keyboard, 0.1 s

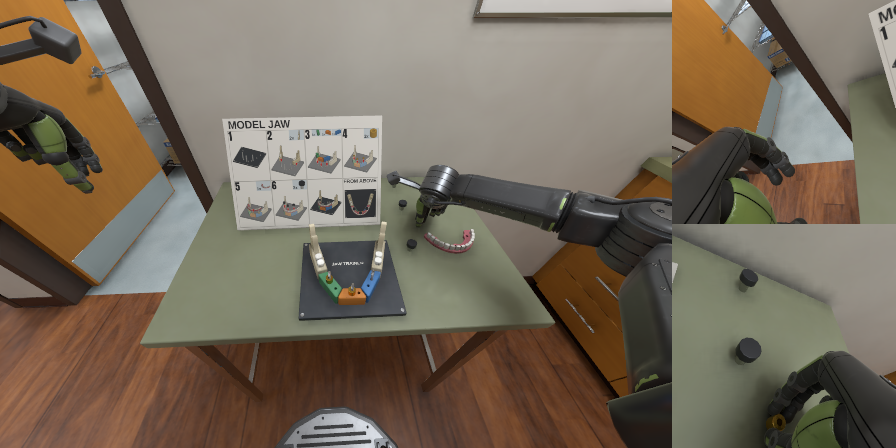R 251 478 507, 0 100 0, 47 0 88, 10, tips 15 32 124, 24 57 126, 7 58 126, -10 40 66, -21 39 59. L -387 199 312, -1 100 1, 54 2 -84, 40, tips 15 -19 125, 24 -74 126, 6 -74 125, -10 -40 66, -22 -39 59. Base. Head -3 44. Camera 1355, 0 70 72, 100 0 0

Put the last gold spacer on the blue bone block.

R> x10 thumb 0 5 -1 index -1 -2 -1 middle 0 -3 -1 little 0 0 -1
